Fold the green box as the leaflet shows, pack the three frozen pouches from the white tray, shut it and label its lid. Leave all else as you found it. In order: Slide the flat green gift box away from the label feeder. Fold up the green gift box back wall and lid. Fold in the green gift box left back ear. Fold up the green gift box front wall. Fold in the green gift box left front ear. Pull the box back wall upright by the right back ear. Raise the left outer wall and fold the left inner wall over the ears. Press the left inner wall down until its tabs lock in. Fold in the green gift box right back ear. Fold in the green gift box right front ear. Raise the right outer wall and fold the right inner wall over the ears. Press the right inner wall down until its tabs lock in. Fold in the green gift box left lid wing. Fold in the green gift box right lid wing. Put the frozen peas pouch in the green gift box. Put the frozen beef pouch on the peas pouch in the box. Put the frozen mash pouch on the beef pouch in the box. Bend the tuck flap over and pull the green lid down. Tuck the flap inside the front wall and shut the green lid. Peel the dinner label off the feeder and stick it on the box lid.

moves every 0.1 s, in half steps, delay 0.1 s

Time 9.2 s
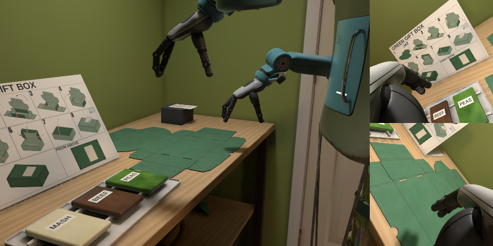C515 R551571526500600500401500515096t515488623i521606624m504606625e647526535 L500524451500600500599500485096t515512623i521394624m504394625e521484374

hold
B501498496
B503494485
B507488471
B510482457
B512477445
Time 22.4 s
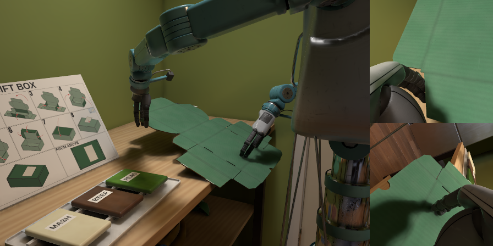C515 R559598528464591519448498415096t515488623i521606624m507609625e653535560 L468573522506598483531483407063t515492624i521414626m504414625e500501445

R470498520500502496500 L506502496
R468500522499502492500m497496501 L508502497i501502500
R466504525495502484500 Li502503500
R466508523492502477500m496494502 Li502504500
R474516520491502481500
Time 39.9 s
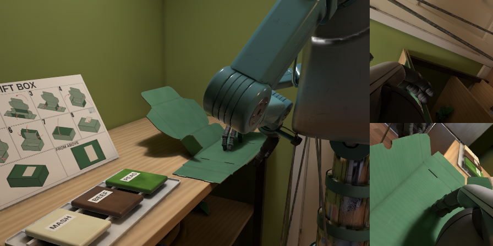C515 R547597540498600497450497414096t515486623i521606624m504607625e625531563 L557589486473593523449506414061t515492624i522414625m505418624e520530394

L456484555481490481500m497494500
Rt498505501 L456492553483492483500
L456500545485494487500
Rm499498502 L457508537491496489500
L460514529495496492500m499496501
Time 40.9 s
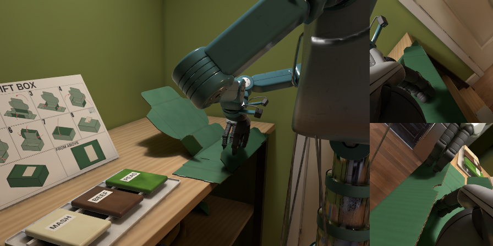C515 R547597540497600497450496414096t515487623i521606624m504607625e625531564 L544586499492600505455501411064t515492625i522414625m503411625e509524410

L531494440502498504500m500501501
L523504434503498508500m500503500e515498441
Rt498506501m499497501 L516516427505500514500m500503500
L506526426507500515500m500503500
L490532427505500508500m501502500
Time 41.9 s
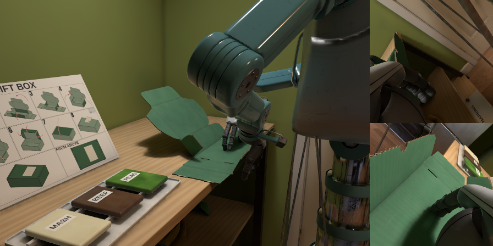C515 R547597540497600497450496414096t515487623i521606624m504607625e625531564 L545594467481598510456501410062t515492624i522414625m504415625e515516382

Rt499508502
Rt499509502
Rm499496502
Rt499509502
hold
Rt498508501
Rt498507501
Rt498506501
Rm499495502
Rm499494502
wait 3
Rm499493502
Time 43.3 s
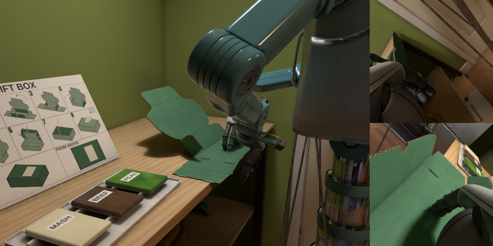C515 R547597540498600498450497414096t515488622i521606624m504608625e625531564 L544595466481598510456500410062t515492624i522414625m504415625e515516381

hold
hold
hold
Rm499492502
hold
Rm500492503
hold
hold
Rm499492503
hold
Rm499491502
hold
hold
hold
hold
Rm500491503
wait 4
Rm499490503
Rt498505500
L490500505
L471502516
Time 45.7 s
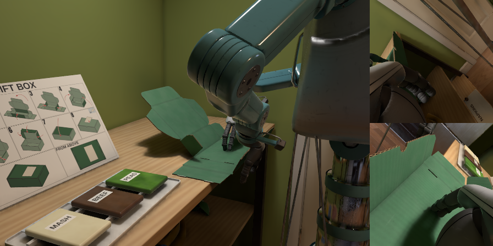C515 R547597540498600498450497414096t515487622i521606624m504607625e625531564 L544595466481598510456500410062t515492624i522414625m504415625e515516381

Rt497506501 L452500524
Rt498505501 L447494532
L451490536
L461490543
Rm500491502 L470490550m499500500
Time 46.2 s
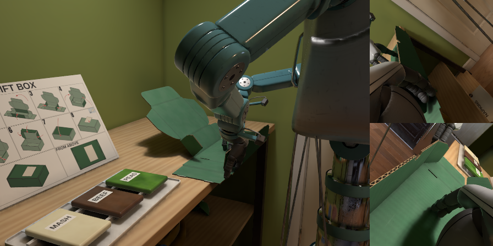C515 R547597540497600497450496414096t515487622i521606624m504606626e625531564 L533593473481598510456500410062t515492624i522414625m505415625e510514386

Rt499506501 L478492554
L488494557m499499501
L500496558m499499501
L512498557m499499500
Rm499491502 L522500554m499499500e500524550
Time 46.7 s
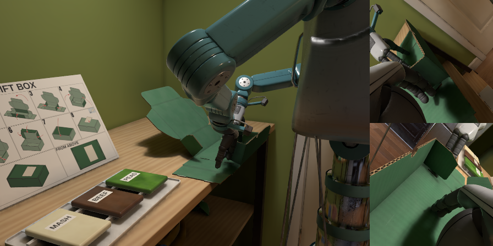C515 R547597540498600498450497414096t515487622i521606624m504606625e625531564 L531591488481598510456500410062t515492624i522414625m504415626e507518400

L525504544
L514504523m500499500
L495500514i499500500m501500500
L472496526
L465496543498496496500
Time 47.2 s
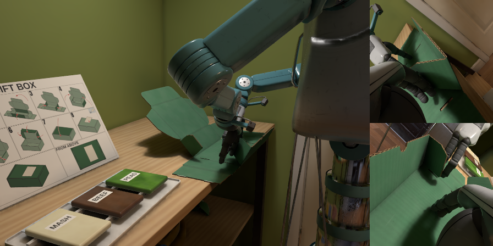C515 R547597540498600498450497413096t515487622i521606624m504606625e625531564 L533591495481598510456500410063t515492624i521415625m504414626e507520406

L484500555495486486500
L508502559492478477500
L518504558490474473500
L525508546492474477500
L533516521497472486500
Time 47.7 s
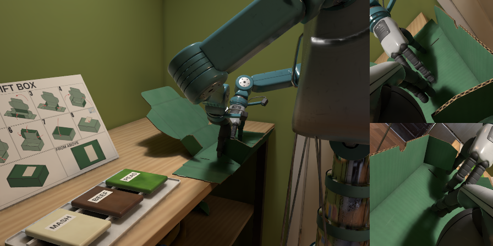C515 R547597540498600498450497413096t515487622i521606624m504606625e625531564 L532592509497600502471501404063t515492624i521415625m504414626e506522418

R506522502t499505501 L532522504500476496500
R506502504 L522526498500486500500m500499499
R504482506 L512528501
R499462510t501501501 L502524502
R498458506t501497501m501503500 L500524496
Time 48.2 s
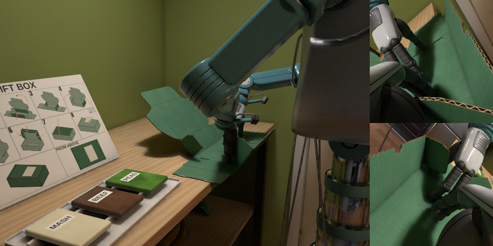C515 R547594541500600498450498413096t514492623i521606624m503598627e626530565 L538596510500600502485502401063t515494624i521416625m504416625e513529419

R498476502t501496500m501507498 Li501498500
Rm501507498 Lt501496500m501498501
R500500504
Rm500503499 Lm500497501
Rm500503499 Lt500495500i501497501
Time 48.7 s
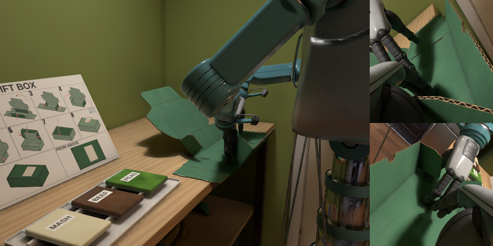C515 R547589542500600499450500413096t515488623i521606624m504605625e626529567 L538596510500600503485503401064t515494624i521416625m504416625e513529419

hold
Rm500503500 Lt500494501
Lt501494500m500497501
Li501497500
Lt501494500m500497501
Lt501493500i501496500
hold
Rm501500500
Lt500492500
Lm499496502
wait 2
R503474510498506500500 Lt501491501
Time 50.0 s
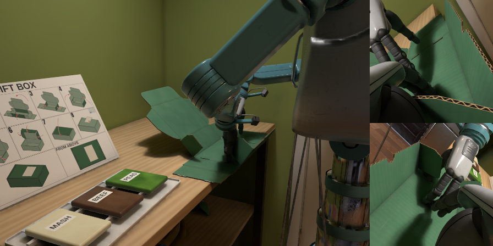C515 R547589541500600499450499414096t515488623i521606624m504607625e626528567 L538596510500600503485503401064t515493624i521414625m504415625e513530419

R508450521498514502500
R510450525496524504500 Lm500496502
R508468521494532504500m499499500 Lt501494500m500498501
R507478519492536503500 L500524496t501493500i499503500m500501501
R507482519492538505500 Lt501489499i499507500m500503500
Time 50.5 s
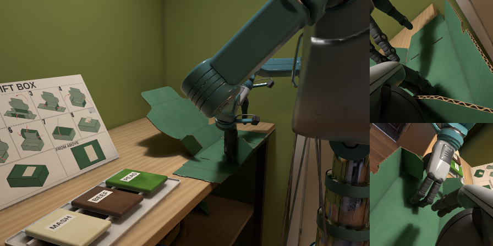C515 R549579546497600496434495425096t515488623i521606624m504607625e633526570 L538596510500600503485503401065t515494625i522412625m504415625e513530419

R507484519494538506500 Lt501484499i499509500m500504500
R507484517494536504500 Lt501485499i499508500
R505484516494536504500 Lt501486500i499506500m501502500
R507484517494536506500 Lt501488500i500505500
R507484517494536506500 Lt501490500i500504500m501501500
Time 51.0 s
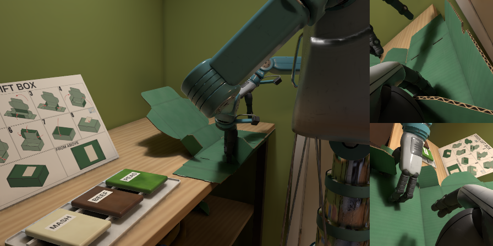C515 R551575550491599492413488452096t515488623i521606624m504606625e645526571 L538596511500600503485503401065t514495624i521413625m504417624e513530419

R507486517494538504500 Lt501492500i500503500
R509488517494538504500 Lm500500501
R511490519494536506500 Lt501493501i500502501m500499501
R512492523492536503500 Lt501494501i500501501
R512498523492536501500
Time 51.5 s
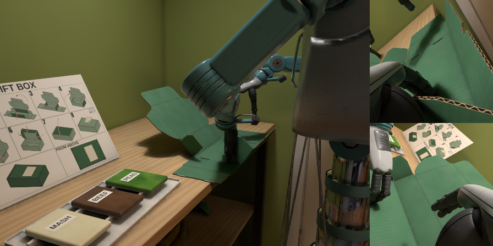C515 R553571554484598491403482484096t515488623i521606624m504606625e655526569 L538596511500600503485503401065t514495624i521413625m504417625e513530419

R516504527492538501500 Lt501493500i500502500
R520508530492538501500 Lt501488500i500505500m500501500
R519510534490536499500 Lt502486500i500506500m500502500
R519512534490536499500 Lt502487500
R519514536492536499500 Li500505500m500501500
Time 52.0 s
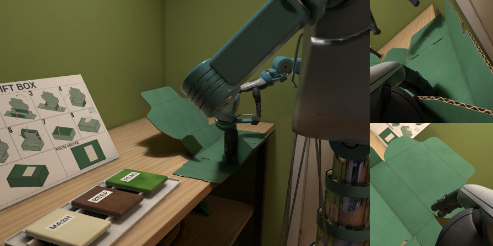C515 R558572562479597488404482523096t515488623i521606624m504606625e664529563 L538596511501600503485503401064t514495624i521414625m504417625e513530419

R517512535492536499500 Lt501488500
R515512535490536499500 Lt501489500
R515512535490538499500 Li500504500
R511512535492538499500 Lt501490500
R505514537490534499500 Lm500500501
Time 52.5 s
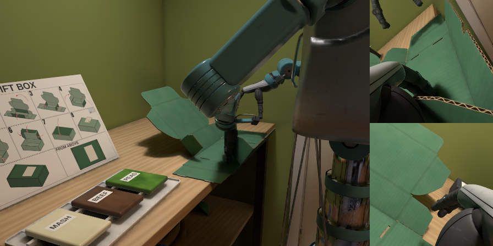C515 R562575571476596487416486552096t515488623i521606624m504606625e667533557 L538596511500600503485503401065t514495624i521413625m504417624e513530419

R493518536484520501500
R483524535478502504500 Lt501491500
R473526536473490508500 Li500503500
R467528538469486510500 Lt501492500
R463530539469484512500
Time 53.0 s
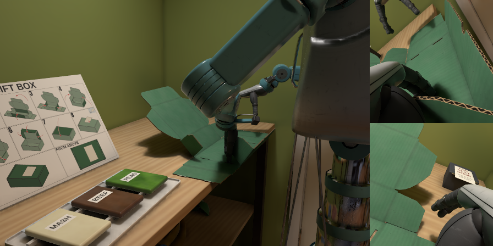C515 R558580579472591471420494560096t515488623i521606624m504606625e663533559 L538596511500600503485503401065t514495624i521413625m504417624e513530419

R463532541469484512500 Li500502501m500499501
R461534543469484512500 Lt501493501
R461530537471486512500 Lt501494500i500501500
R474518520481490509500
Lt501491500i500503500m500500501
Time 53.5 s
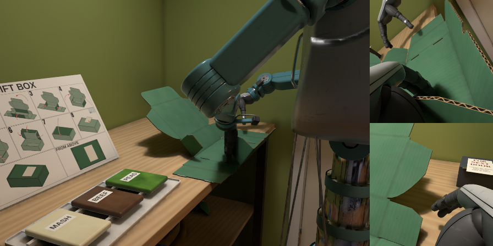C515 R548587587469576443412501548096t515488623i521606624m504606625e641532565 L538596511500600503485503401065t514495624i521414625m504417624e513530419

R500502502
R500502502500500500500 Lt501493501i500502501m500499501
hold
Lt501494500i500501500
Lt501492500i500502500
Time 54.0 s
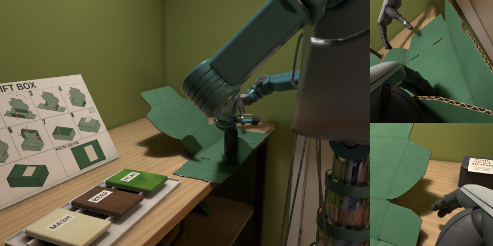C515 R548587588469576442412500547096t515488623i521606624m504606625e640532565 L538596511500600503485503401065t514495624i521414625m504417625e513530419

Lt501489500i500505500m500501500
Li500504500
R498504502 Lt501491500i500503500m500500501
hold
Lt501492500i500502500
Lt501493500
Lm500499501
Lt501494501i500501501
Lt501495501i500500501m500498501
hold
Lt501494500i500501500m500499500
Lt501490500i500504500m501500500
Lt502487500i500506500m500501500
Lt502488500i500505500
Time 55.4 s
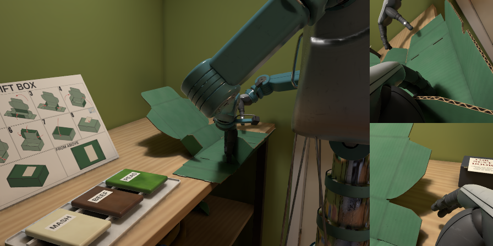C515 R548587588469576442412501547096t515488623i521606624m504606625e640532565 L538596511500600503485503401064t514495624i521413625m504417624e513530419

Lt501489500
Li500504500
Lt501490500
Lt501491500i500503500m500500501
hold
Lt501492500
Li500502501
Lt501493501m500499501
Lt501494500
Li500501500
Lt501491500i500503500
Lm500500501
Lt501492500
Li500502500m500499500
Lt501493500i500501500
Lt501494500
Lt501495501m500499501
Lt501496501i500500501
Lm500498501
Lt501495500i500501500m500499501
Lt501491500i500503500
Lt502489500i500505500m500501500
Li500504500
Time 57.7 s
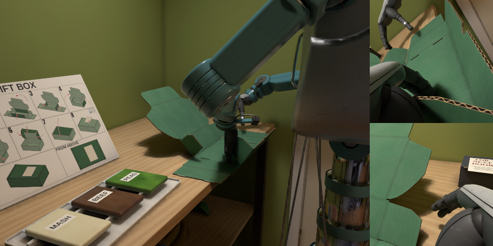C515 R548588588469576442412501547096t515488623i521606624m504606625e640532565 L538596511500600503485503401065t514495624i521413625m504417624e513530419

Lt501490500
Lt501491500i500503500m500500501
Lt501492500
Li500502501m500499501
Lt501493501
Lt501494500i500501500
hold
Lt501492500i500502500
hold
Lt501494501
Li500501501
Lt501495500
Lt501494500i500501500
Lt501491500i500503500m500500501
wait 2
Lt501492500i500502500m500499500
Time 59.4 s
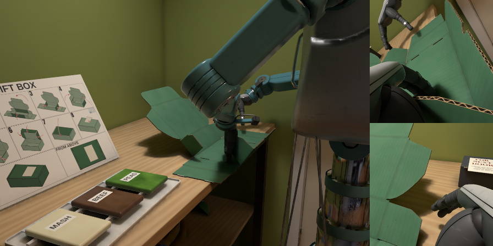C515 R548587588469576442412501547096t515488623i521606624m504606625e640532565 L538596511501600503485503401065t514495624i521413625m504417624e513530419

Lt501493500
Li500501500
Lt501494501m500499501
Lt501495501
Lt501496501i500500501
Lt501494500i500501500
Lt501491500i500503500m500500501
Lt502489500i500505500m500501500
Li500504500
Lt501491500m500500501
Li500503500
Lt501492500
Li500502501m500499501
Lt501493501
Lt501494501i500501501
Li500501500
Lt501492500i500503500
Lt502487500i500505500m500501500
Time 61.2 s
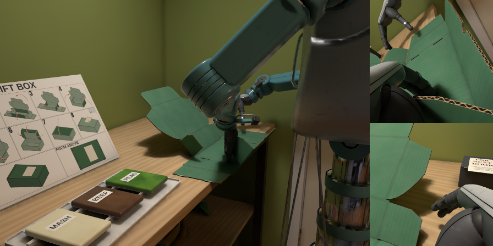C515 R548587588469576442412501547096t515488623i521606624m504606625e640532565 L538596511500600503485503401064t514495625i521414625m504417625e513530419

Lt502486499i500506500
Lt502487500
hold
Lt502489500i500505500
Lt502490500i500504500
R495506492e502498500 Lt501492500i500503500m500500501
R482514471e499504492
R473522454500502500500e495512484 Lt501493500i500502500
R468526445e494518479 Lm500499501
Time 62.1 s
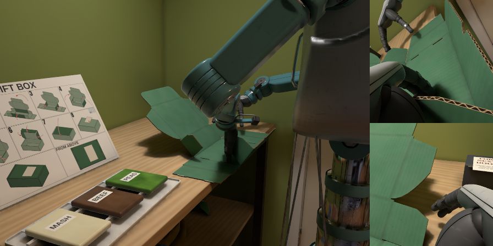C515 R546589583469576442412501547096t515488623i521606624m504606625e640532565 L538596511500600503485503401065t514495624i521414625m504417624e513529419

R472524448e493516481 Lt501494501i500501501
R476516448
R482508452 Lt501495501m500498501
R484506453 Lt501493500i500502500m500499500
R491502457 Lt502489500i500504500m500501500
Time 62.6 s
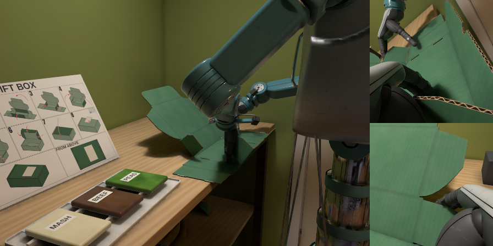C515 R540593570469576443413500548096t515488623i521608624m504606625e639536560 L538596511500600503485503401064t514495625i521414626m504417625e513529419

R505492464i499498501 Lt502485499i500507500m500502500
R518486473i499497501 Lt502486500i500506500
R526488480i500496502 Lt502487500m500501500
R529490482i500496502 Lt502489500i500504500
R531494482 Lt502490500
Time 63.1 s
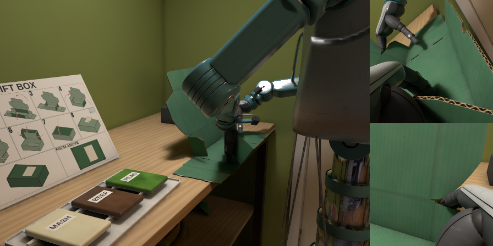C515 R544589563468576443413500549096t515488623i521606624m504606625e647536560 L538596511501600503485503401064t514495624i521414625m504417624e513529419

R529498484500502500500 Lt501491500i500503500m500500501
R523502486504506502500i501498501 Lt501492500
R515504485510514505500i501500500 Li500502500
R505506482513522509500 Lt502493501m500499501
R496506480517528513500 Lt502494501i500501501
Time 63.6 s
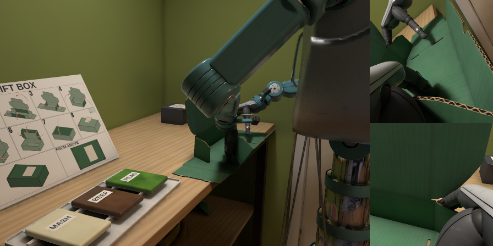C515 R548589560462577449417496555096t515488623i520606624m504606625e655536557 L539596511501600503484503401065t513496624i521414625m504418624e513529419

R492506479519530513500i502498501
R491508481521530514500 Lt502493500
R491508483521530514500i503496502 Lt502489500i499503500m500500501
R493512485519526511500i503495502 Lt502487500i499505500m500501500
R495518490514518507500i504495502
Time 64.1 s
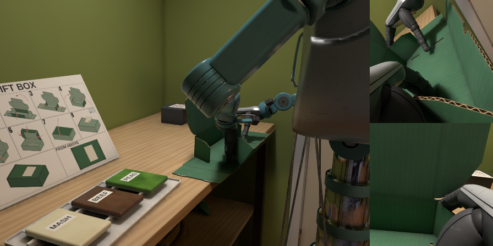C515 R546591557441577477438475575096t515488623i520608623m504606625e656549526 L538596511501600503484503401064t513495624i521414625m504418625e513529419

R498522494508508503500i504495502 Lt502488500i500504500m500500501
R500526496i503494502 Lt502489500
R502528496 Li500503500
R500528494502500496500i500494502 Lt502490500
Rt497501500 Lt502491500
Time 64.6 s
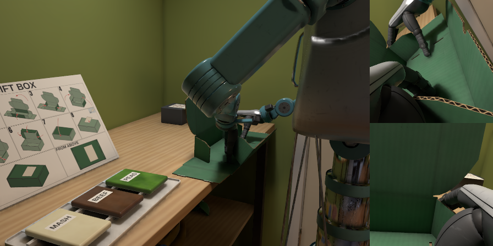C515 R546593558438576481442472576096t518487623i523605624m504606625e655549523 L538596511500600503484503401064t513495624i521414625m504417625e513529419

Rt495501500i499496501 Lt502492500i499502500m500499500
Ri499496501
Rt494501500 Lt502493500
Ri499498501 Li500501501m500499501
Rt493500499i499498500 Lt502494501
